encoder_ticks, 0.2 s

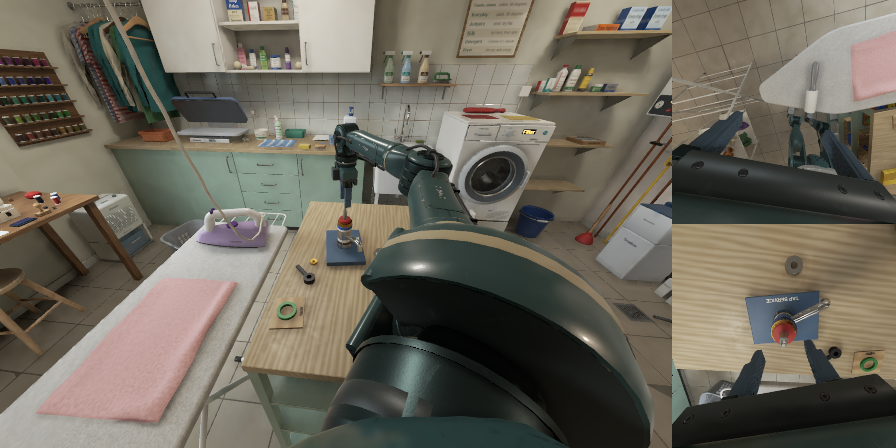R joints 96 75 -91 48 -92 94 111, 409 -675 217, 0 0 -100, -67 74 0, 55. L joints -24 136 37 88 131 -94 25, 436 322 427, 0 0 -100, 0 -100 0, 110. Torso joints 478. Base. Head -58 33. Camera 76 -76 566, 44 -71 -55, -85 -53 0
3137,2899,1015,2599,1000,3122,3312,55,1776,3601,2472,3054,3544,974,2332,110,478,0,0,2048,1385,2426

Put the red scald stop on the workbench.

3111,2903,1012,2602,1013,3097,3312,55,1775,3602,2473,3054,3544,974,2333,110,478,0,0,2048,1385,2426
